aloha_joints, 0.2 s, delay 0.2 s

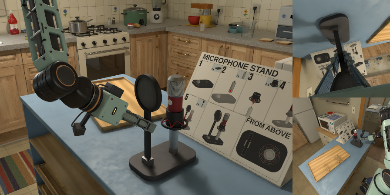R joints 43 46 -33 110 99 68 -141, 416 -437 145, 80 -1 -59, 1 100 -1, 17. Torso joints 430. Base. Camera 9 -957 490, 57 73 -37, 79 -62 0
[0.754, 0.797, -0.581, 1.916, 1.728, 1.182, -2.461, 0.12, 0.430, 0.000, 0.000, 0.000]

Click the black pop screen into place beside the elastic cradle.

[0.748, 0.786, -0.583, 1.925, 1.720, 1.177, -2.455, 0.00, 0.430, 0.000, 0.000, 0.000]
